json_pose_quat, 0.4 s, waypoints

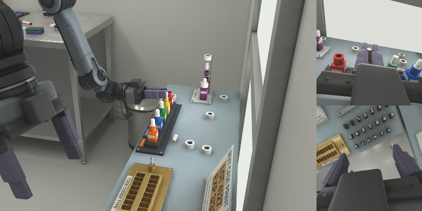R 380 -274 272, 34 0 -94, 0 -100 0, 94. L 228 371 97, 96 27 9, 27 -96 1, 11. Base. Camera 713 -544 586, -43 78 -46, 87 49 1
{"right": {"position": [0.380, -0.274, 0.272], "rotation": [0.002, 0.985, -0.001, 0.174], "gripper": 0.094}, "left": {"position": [0.228, 0.371, 0.097], "rotation": [0.098, -0.667, -0.094, -0.733], "gripper": 0.011}, "base": [0.000, 0.000, 0.000]}

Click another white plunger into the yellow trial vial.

{"right": {"position": [0.379, -0.275, 0.271]}, "left": {"position": [0.227, 0.371, 0.091], "gripper": 0.026}}
